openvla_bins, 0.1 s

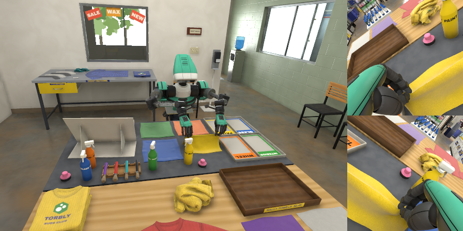R 108 135 1418, 9 91 41, 29 37 -88, 0, tips 16 49 121, 23 58 126, 4 57 125, -12 50 119, -28 52 109. L 307 128 1455, -15 92 37, -13 -39 91, 0, tips 14 -49 120, 22 -59 126, 3 -58 124, -12 -50 119, -28 -54 109. Base. Camera 806, 4 -91 -41

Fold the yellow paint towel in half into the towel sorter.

128 122 126 128 128 128 1 128 128 128 128 128 128 128 128 128 128 128 128 128 128 128 128 122 126 128 128 128 0 128 128 128 128 128 128 128 128 128 128 128 128 128 128 128 128 128 128
